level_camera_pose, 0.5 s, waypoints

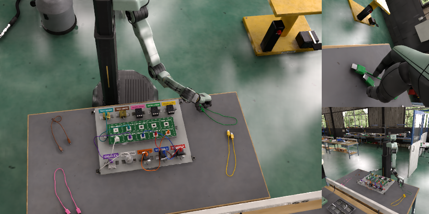R 432 1926 1064, 22 94 -26, 76 0 65, 16, tips 20 32 149, 20 81 150, 8 52 90, -14 48 79. Base. Camera 2754, 7 87 48, 100 -8 0
R608982516522594474576500565016t500500500i500500500m500500500r500500500 B500500500

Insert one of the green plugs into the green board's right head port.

R608984516522594474577501564014t500502500i500498500
